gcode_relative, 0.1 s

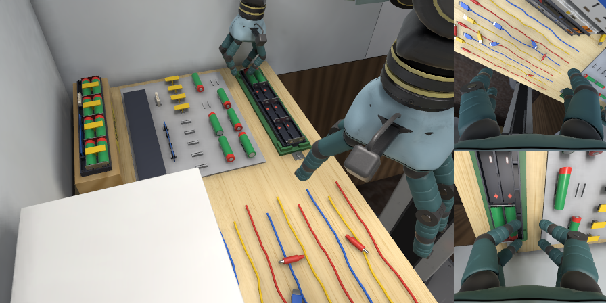R 121 -545 56, 14 -7 -99, 86 -48 16, 27, tips 19 -22 131, 19 21 131, -19 22 131, -19 -22 131. L 457 -83 268, 0 0 -100, 0 -100 0, 112, tips 19 66 131, 19 -66 131, -19 -66 131, -19 66 131. Base. Camera 716 -43 561, -51 -46 -73, -68 73 0

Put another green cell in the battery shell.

T1 G91 G1 X17.6 Y-14.7 Z-2.2 A0.8 B1.8 C0.2 S26.5
